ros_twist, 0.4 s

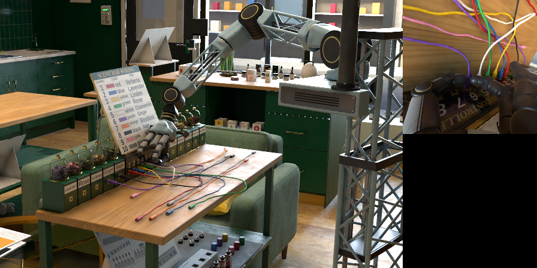R 679 314 921, -17 51 -84, -34 77 54, 5, tips 0 -18 159, 30 95 176, 0 10 161, -30 109 169. Base. Camera -1015 1937 1569, 65 -73 -22, -74 -67 2

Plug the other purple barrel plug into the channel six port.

twist: {linear: {x: -0.002, y: -0.013, z: 0.023}, angular: {x: 0.00, y: 0.00, z: 0.00}}
gripper: {position: 0.018}
thumb: {thumb_x: 0.000, thumb_y: -0.019, thumb_z: 0.000}
index: {index_x: 0.000, index_y: 0.026, index_z: -0.013}
middle: {middle_x: 0.000, middle_y: 0.023, middle_z: -0.002}
ring: {ring_x: 0.000, ring_y: 0.012, ring_z: -0.008}
cmd_vel: {linear: {x: 0.000, y: 0.000}, angular: {z: 0.000}}
